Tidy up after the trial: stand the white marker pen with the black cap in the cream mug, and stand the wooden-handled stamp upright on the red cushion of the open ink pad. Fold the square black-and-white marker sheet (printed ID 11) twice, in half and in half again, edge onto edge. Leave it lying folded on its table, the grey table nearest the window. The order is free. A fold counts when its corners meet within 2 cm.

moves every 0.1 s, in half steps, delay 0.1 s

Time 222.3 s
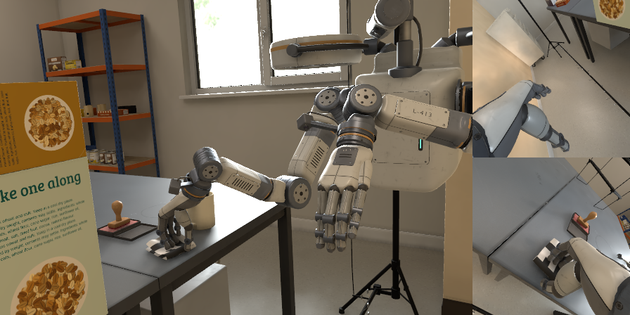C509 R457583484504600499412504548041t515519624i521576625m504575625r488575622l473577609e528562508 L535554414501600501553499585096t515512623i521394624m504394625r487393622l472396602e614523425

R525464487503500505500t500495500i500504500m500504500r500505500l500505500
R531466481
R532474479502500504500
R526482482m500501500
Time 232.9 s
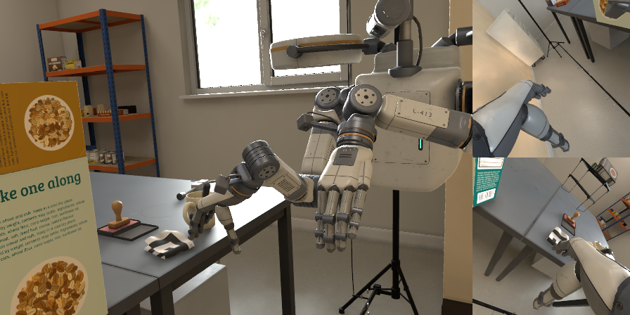C509 R480574461493599508417490555096t515487623i521606624m504607625r487607621l472604602e538559495 L535554414501600501553499585096t515512623i521394624m504394625r487393622l472396602e614523425

R469500532495506496500t500505501i500494501m500494500r500494500l500497502
R461500538495508496500t500505502i500495502m500499501l500497502
R462500540495510496500t500509502i500494502m500499501r500494500l500496502
R462498540495510496500t500504500i500496500m500495500l500498501
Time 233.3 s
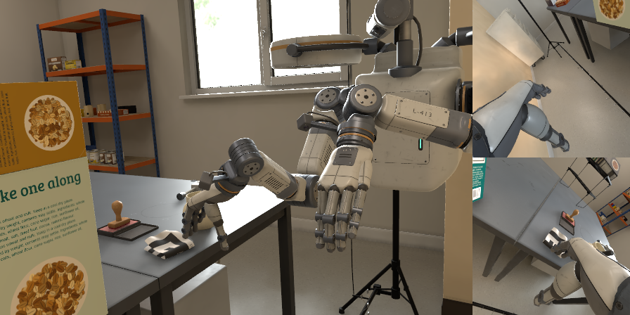C509 R473575468497600505421494561094t515493625i521601626m504604626r487601621l472601604e534559498 L535554414501600501553499585096t515512623i521394624m504394625r487393622l472396602e614523425

R462498540495508496500t500504501i500498500m500498500r500496500l500496502
R461502538495508496500t500502499i500499499m500497499r500497500l500499500
R461504538495508498500t500503500i500497500m500495500r500495500l500499501
R462508536496508497500m500495500l500499501
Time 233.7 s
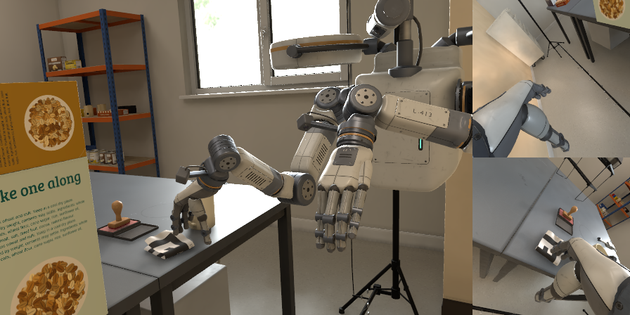C509 R465575477500600501425499566084t515499625i521596626m504599625r488596621l472598606e529558501 L535554414501600501553499585096t515512623i521394624m504394625r487393622l472396602e614523425

R466512534496506497500t500503500i500496500m500495500r500494500l500494503
R467516528496504497500t500504500i500497500m500495500
R469520527498504496500i500497500m500495500r500494500
R472520524t500503500i500497500m500495500l501496501
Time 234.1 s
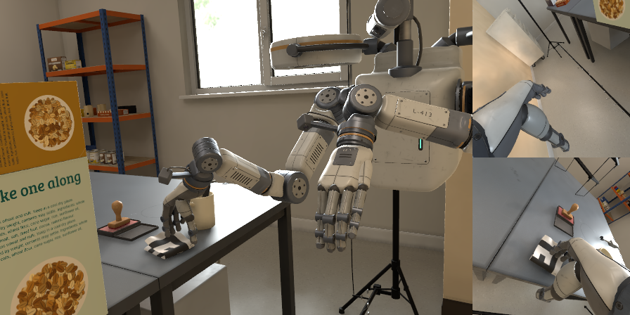C509 R457578484503600499427503569074t515503625i521592626m504592625r488590621l472592608e525557504 L535554414501600501553499585096t515512623i521394624m504394625r487393622l472396602e614523425

R476522519497502499500t500503500i500497500m500495500r500495500l501495501
R482522514t500503500i500497500m500495500
R489520508t500503500i500497500m500495500r500496500l500496500
R494520505t500503500i500497500m500495500
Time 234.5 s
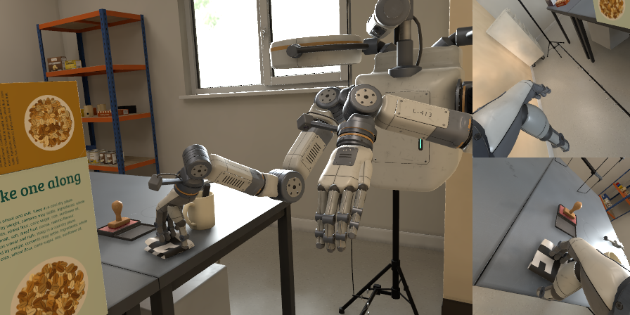C509 R453583487503600498428504569066t515506625i521588626m504586625r488585621l473586609e524557506 L535554414501600501553499585096t515512623i521394624m504394625r487393622l472396602e614523425

R496520505t500503500i500496500m500496500
R497520504t500503500
R499518503t500503500i500496500
R500512500t500501500i500500499r500496500l500497500
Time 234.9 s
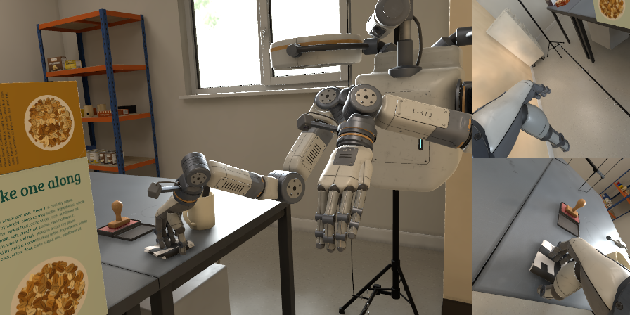C509 R453587487503600498428504569059t515509625i521585626m504582625r488583621l473585609e524558507 L535554414501600501553499585096t515512623i521394624m504394625r487393622l472396602e614523425

Rt500506500i500497500m500497500r500495500l500496500
Rt500501500i500499500m500499500l500496500
Rt500506499i500497500m500498500
Rt500499499i500499500m500502500r500504500l500504500
Ri500499500l500504500
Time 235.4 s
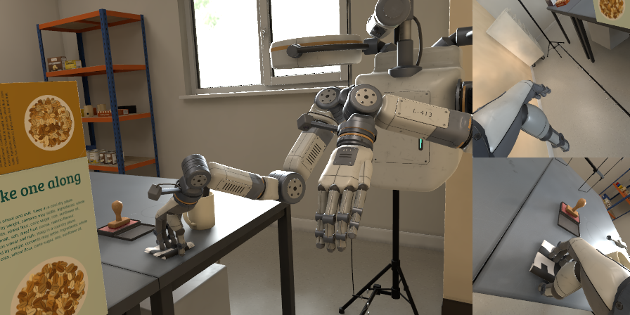C509 R452587487503600498428503569053t516514624i521583625m504580625r488578621l473580609e524558507 L535554414501600501553499585096t515512623i521394624m504394625r487393622l472396602e614523425

R505504497499496498500i500499500l500504500
R512504496499492498500m500503501
R517504493501488497500i500498500
R520504492502484499500t500500501
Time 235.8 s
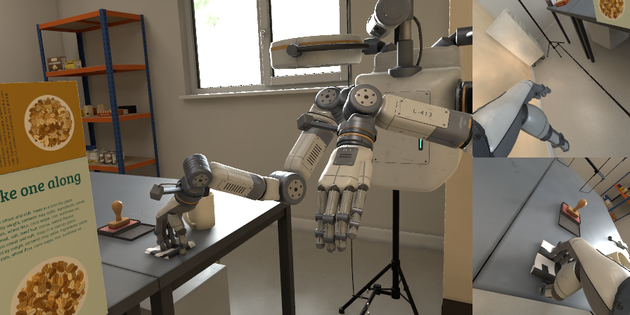C509 R454587487503600498425503566056t515511624i521583625m504583625r488582621l472585609e526560507 L535554414501600501553499585096t515512623i521394624m504394625r487393622l472396602e614523425

R523504492499484498500
R523504492499482498500
R525504491499482498500m500499500
R526504489499482498500
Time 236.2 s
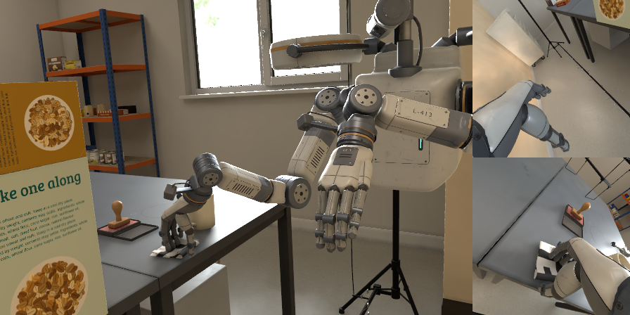C509 R458587486503600499418503557056t515511625i521582625m504584625r488583621l472585609e530564510 L535554414501600501553499585096t515512623i521394624m504394625r487393622l472396602e614523425

R526504489499486498500
R525504487499488498500
R527504486m499499501
R527504483501496497500
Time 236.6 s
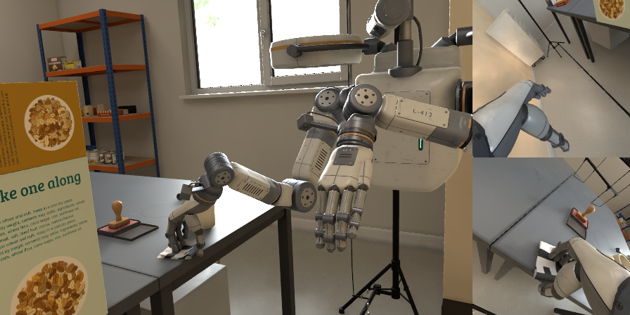C509 R463587483503600499413503548056t515511625i521582625m504583625r488582621l472585609e533566510 L535554414501600501553499585096t515512623i521394624m504394625r487393622l472396602e614523425

R527504483m500498501e512506501
R527504486499498498500m500498500
R518504491
hold
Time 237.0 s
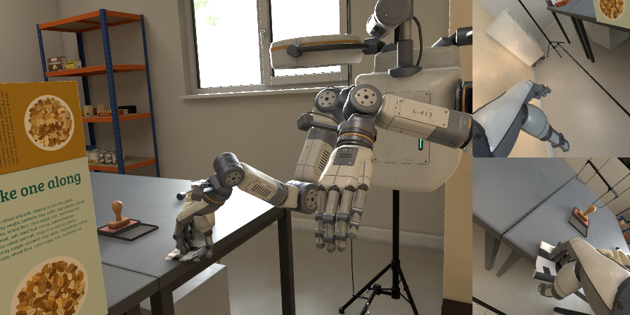C509 R469587480503600499412503547055t515511625i521581625m504582626r488582621l472585609e535567510 L535554414501600501553499585096t515512623i521394624m504394625r487393622l472396602e614523425

Ri500501500
R502504499m501500500
hold
R501504497499504498500
R500504496499508498500i499501501
R500504496499514498500
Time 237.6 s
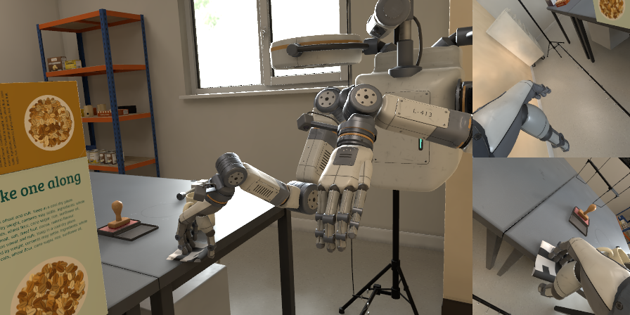C509 R469587480503600499413503549055t515511625i521582625m504582625r488583621l472585609e535566509 L535554414501600501553499585096t515512623i521394624m504394625r487393622l472396602e614523425

R499504494499520498500
R499506494499522498500
R499506494501522497500
R500506496501522497500i500501499
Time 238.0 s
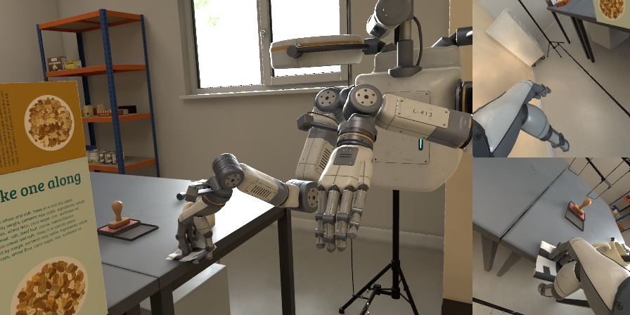C509 R468587479503600498421503561056t515511625i520582626m504582625r488583621l472585609e534564505 L535554414501600501553499585096t515512623i521394624m504394625r487393622l472396602e614523425

R498506496499520498500
R498506496499516498500i501501499
R500506496499512498500
hold
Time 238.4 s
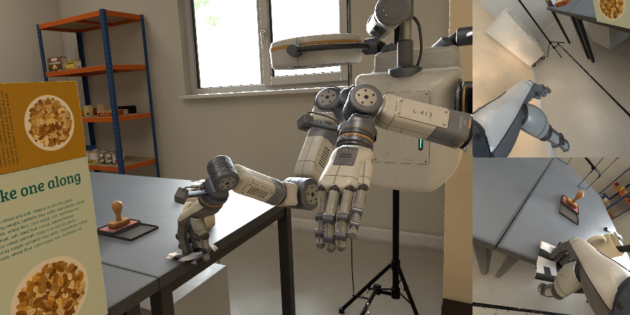C509 R468587478503600498429503571056t515511625i521582625m504582625r488583621l472585609e533561502 L535554414501600501553499585096t515512623i521394624m504394625r487393622l472396602e614523425

Rm499500501
Ri500500501
hold
R502506499501500497500
R502506499510498493500
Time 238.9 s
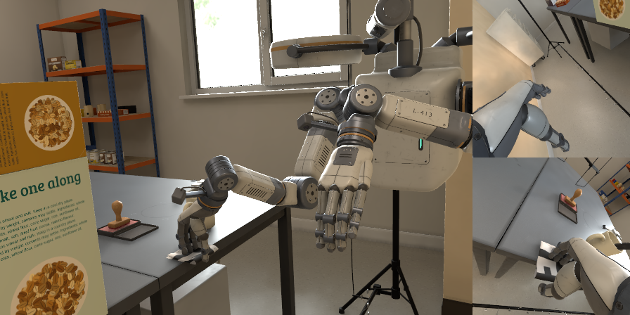C509 R468587478503600499430503572056t515511625i521583626m504582625r488583621l472585609e533561502 L535554414501600501553499585096t515512623i521394624m504394625r487393622l472396602e614523425

R502506499518496491500
R504508500516488496500
R505508502513480502500i500499500
R506510503511478508500
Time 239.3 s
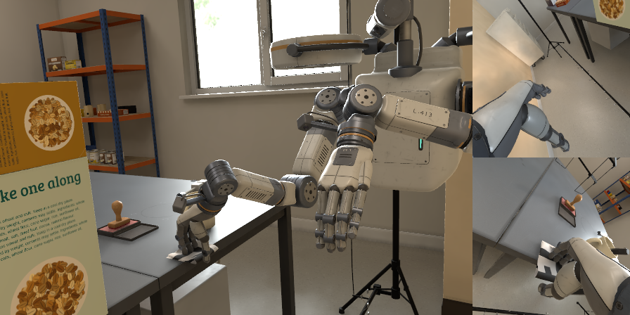C509 R468588478503599511424495565056t515511625i521583626m504582626r488583621l472585609e532561502 L535554414501600501553499585096t515512623i521394624m504394625r487393622l472396602e614523425

R507510505507478510500
R507508505506478511500
R507508505504480512500m501500499
R506510503498484517500i501500499
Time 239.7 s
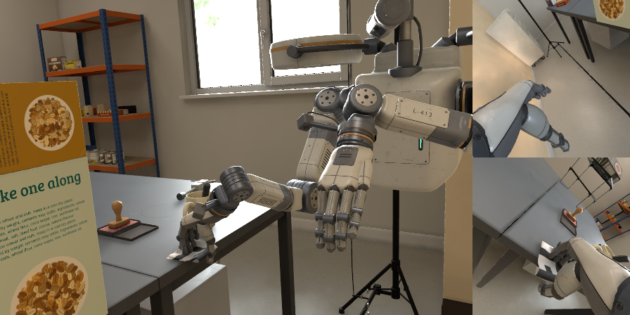C509 R469589479492598515416485552055t515511625i521582626m504582626r488583621l472585609e537566508 L535554414501600501553499585096t515512623i521394624m504394625r487393622l472396602e614523425

R507510501494490519500m501501499
R506510499498494517500m500501500
R505510497504498516500
R505508497507500512500
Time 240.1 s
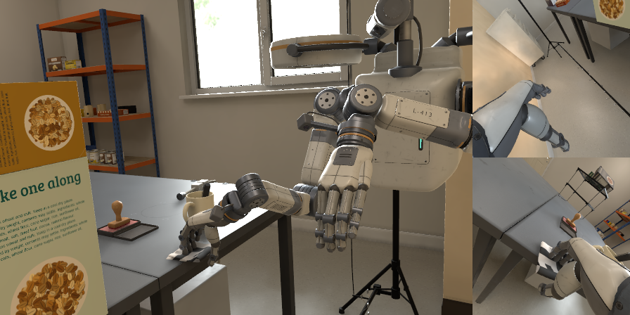C509 R469590479477596514417473548056t515511625i522583625m504583624r488583621l472585609e541570513 L535554414501600501553499585096t515512623i521394624m504394625r487393622l472396602e614523425

R505506497506500508500i500499501m500500501
R504506498
R502504499
Ri499499500
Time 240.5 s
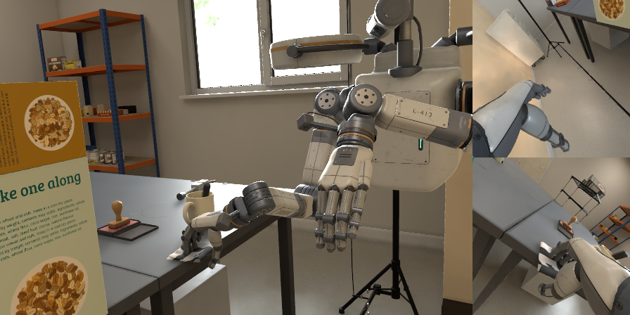C509 R470591479473595517418469548057t515511625i521582626m504584625r488583621l472585609e542571513 L535554414501600501553499585096t515512623i521394624m504394625r487393622l472396602e614523425

Rm500498501
hold
R501504497499504498500m500497501
R503504496499508498500i500499500m500497500
R505506493499510498500
R504506491499512498500m500496499
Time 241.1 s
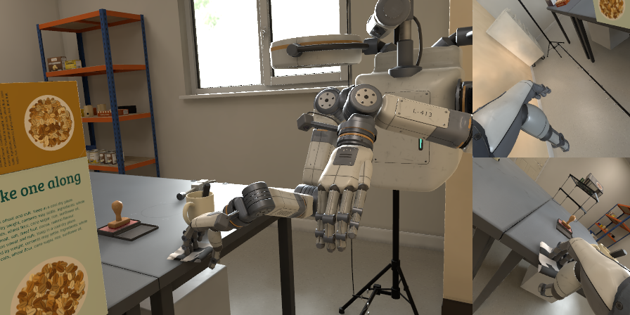C509 R470590478474595518420468551056t515511625i521582625m504584626r488583621l472585609e541570511 L535554414501600501553499585096t515512623i521394624m504394625r487393622l472396602e614523425

R505506493499512498500
R503504494499510498500
R501504497499506498500m500496500
R498504501
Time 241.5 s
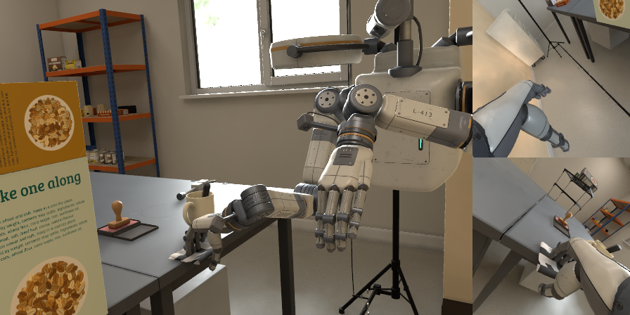C509 R471590477475595520424468557056t515511625i521582625m504583625r488583621l472585609e541568508 L535554414501600501553499585096t515512623i521394624m504394625r487393622l472396602e614523425

Rm500496500
hold
Ri500501500
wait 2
R497506504500500500500t500502500i500499500m500498500r500494500l500493500
R496506505501500502500t500507499i500496500
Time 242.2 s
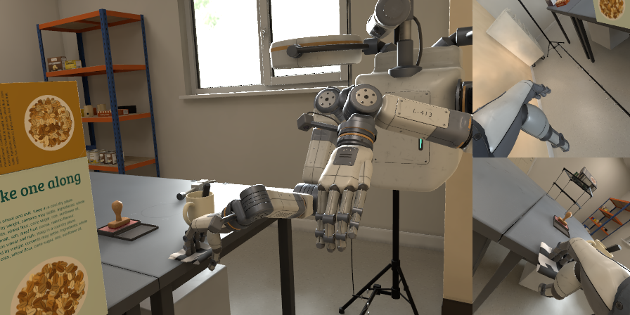C509 R470590478475595520424468557055t515512625i521582625m504581625r488582621l472584609e541568508 L535554414501600501553499585096t515512623i521394624m504394625r487393622l472396602e614523425

R494504505499500498500t500504500m500496501r500496500l500496500
R492500506496500493500t500501500i500499500m500500501r500497500l500498500
R492498506493500490500t500505499i500496499m500498500r500496500l500497500
R494500505490500489500t500501500i500499500m500500501
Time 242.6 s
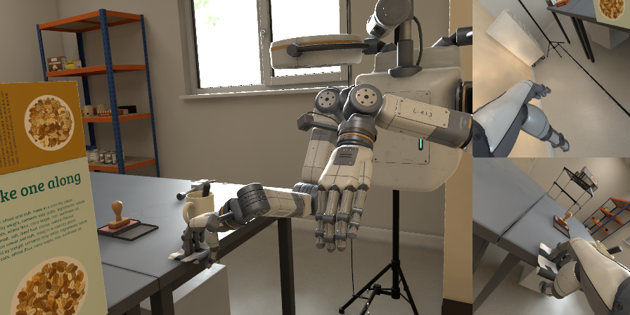C509 R469590479477596518423471557047t515516624i521578625m504579625r488576621l472578609e540568508 L535554414501600501553499585096t515512623i521394624m504394625r487393622l472396602e614523425

Rt500505499i500497500m500498500
R500502500t500501500i500500501m500500501l500499500
Rt500506500i500497500m500499500r500499500l500499500
Rt500509499i500495499m500498500
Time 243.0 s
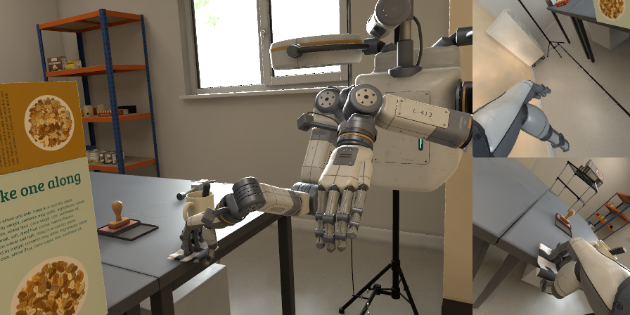C509 R469590479480597516423474558042t515520624i521577626m504578625r488573621l472576609e539568508 L535554414501600501553499585096t515512623i521394624m504394625r487393622l472396602e614523425

Rt500511499i500493499m500496500r500498500l500498500
Rt500507499r500498500l500497500
Rt500501500i500496500r500497500l500497500
Rm500497500r500496500l500497500
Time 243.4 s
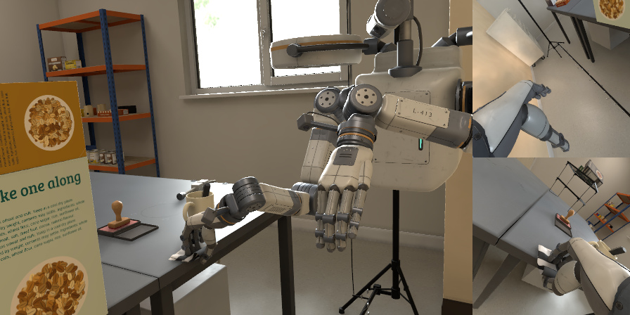C509 R469589479480597516423474558031t515528623i521573625m504575625r488571621l472573609e539568508 L535554414501600501553499585096t515512623i521394624m504394625r487393622l472396602e614523425

Rt500498500
R502506499498500496500t500497500i500499500m500498500r500500501l501500500
R502506499497500495500t500494501i500501500m500500501r500504500l500504500
R502506499496500493500t500488501i500508500m500506500r500512500l500511500
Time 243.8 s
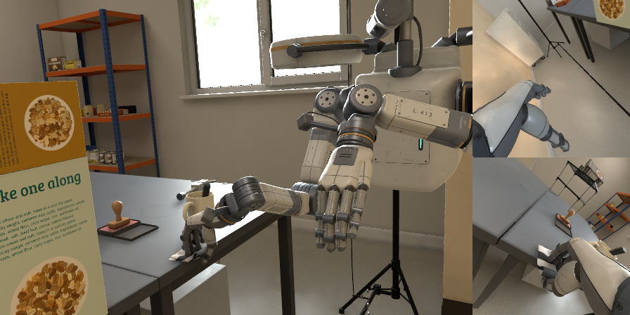C509 R469589479481597515423475558034t515524624i521573625m504575625r488570622l473572609e539567508 L535554414501600501553499585096t515512623i521394624m504394625r487393622l472396602e614523425

R500506500496500493500t500488501i500508500r500512500l500511500
R498506501497500495500i500508500m500506500r500508500
R496504502i500505500m500504501
R497504504
